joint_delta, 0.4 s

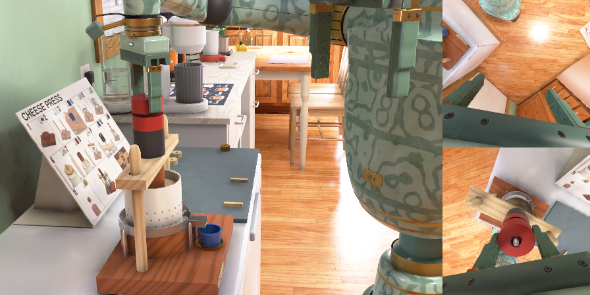R joints 103 24 -85 72 -130 124 -4, 556 -146 1153, 1 0 -100, 17 -99 0, 57. L joints 140 52 -115 92 161 -126 87, 451 325 1269, 0 0 -100, -9 100 0, 110. Torso joints 386. Base. Camera 809 797 1375, -37 -88 -31, -92 39 -1

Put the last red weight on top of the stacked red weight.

R493501501504499494506490 B500500500
